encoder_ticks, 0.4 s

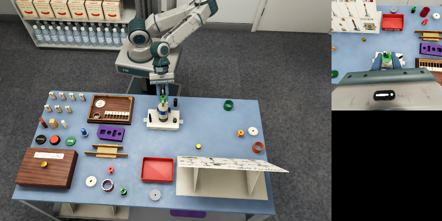R joints 71 -66 73 140 95 60 -62, 425 223 217, 59 20 -79, 32 -95 0, 26. Torso joints 469. Base. Camera 1119 402 1234, -52 -12 -84, -23 97 0
2851,1294,2879,3638,3133,2733,1346,26,469,0,0,2048

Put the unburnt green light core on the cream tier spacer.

2867,1282,2969,3669,3236,2700,1288,0,470,0,0,2048
